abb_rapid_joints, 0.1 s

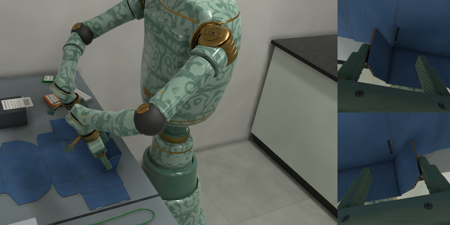R joints 61 22 -93 81 114 -103 89, 350 -111 60, -42 -5 -90, 7 -100 2, 72. L joints 64 23 -97 83 115 -99 88, 346 113 60, -42 3 -91, -5 -100 -1, 72. Torso joints 399. Base. Camera 731 1132 945, -44 -73 -52, -88 45 12
T_ROB_R: MoveAbsJ [61.4,22.2,-92.7,81.1,114.4,-103.4,89.2], vmax, fine, tool0;
T_ROB_R: g_MoveTo 72.2;
T_ROB_L: MoveAbsJ [63.8,23.1,-96.8,82.5,115.2,-98.6,87.9], vmax, fine, tool0;
T_ROB_L: g_MoveTo 72.2;
Set_torso [399.0];
Set_base [0.0,0.0,0.0];

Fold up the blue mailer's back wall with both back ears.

T_ROB_R: MoveAbsJ [61.8,34.5,-89.5,99.3,106.6,-94.5,98.1], vmax, fine, tool0;
T_ROB_R: g_MoveTo 77.3;
T_ROB_L: MoveAbsJ [65.0,35.4,-93.9,100.3,107.3,-89.7,97.1], vmax, fine, tool0;
T_ROB_L: g_MoveTo 77.3;
Set_base [0.1,0.1,0.0];
